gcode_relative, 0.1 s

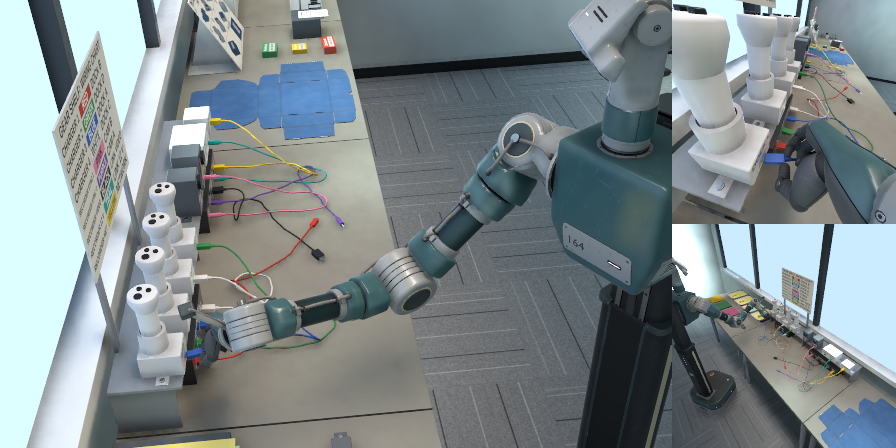R 613 -435 119, 42 -28 -87, -55 -84 0, 0, tips 16 37 105, 18 59 108, 6 45 63, -10 43 56, -22 42 51. Base. Camera 994 637 1168, -45 -69 -57, -82 57 -5

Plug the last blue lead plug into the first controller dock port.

G91 G1 X-0.2 Y0.5 Z0.5 A0.0 B0.0 C0.0 S0.2
